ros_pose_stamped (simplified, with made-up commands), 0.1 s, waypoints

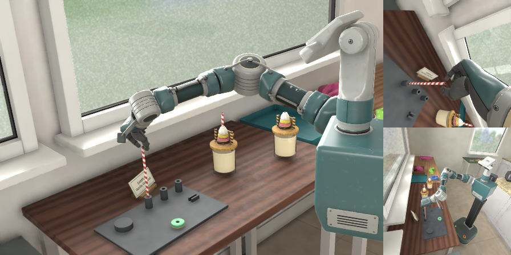R 686 -134 232, -7 -47 -88, 96 -26 6, 10, tips 15 29 124, 15 64 125, 6 43 74, -10 41 66, -21 39 59. Base. Camera -36 1010 816, 40 -84 -37, -91 -41 -6
pose: {position: {x: 0.6863, y: -0.1342, z: 0.2319}, orientation: {x: 0.774, y: 0.584, z: -0.174, w: 0.170}}
gripper: {position: 0.0096}
thumb: {thumb_x: 0.0149, thumb_y: 0.0290, thumb_z: 0.1244}
index: {index_x: 0.0154, index_y: 0.0639, index_z: 0.1253}
middle: {middle_x: 0.0062, middle_y: 0.0434, middle_z: 0.0743}
ring: {ring_x: -0.0097, ring_y: 0.0405, ring_z: 0.0660}
little: {little_x: -0.0211, little_y: 0.0394, little_z: 0.0591}
base: {forward: 0.0000, left: 0.0000, turn_left: 0.000}

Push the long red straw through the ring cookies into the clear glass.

pose: {position: {x: 0.6864, y: -0.1340, z: 0.2258}, orientation: {x: 0.774, y: 0.584, z: -0.174, w: 0.170}}
gripper: {position: 0.0045}
thumb: {thumb_x: 0.0149, thumb_y: 0.0337, thumb_z: 0.1244}
index: {index_x: 0.0154, index_y: 0.0602, index_z: 0.1253}
middle: {middle_x: 0.0060, middle_y: 0.0441, middle_z: 0.0733}
ring: {ring_x: -0.0098, ring_y: 0.0407, ring_z: 0.0654}
little: {little_x: -0.0208, little_y: 0.0393, little_z: 0.0586}
base: {forward: -0.0007, left: -0.0007, turn_left: 0.000}
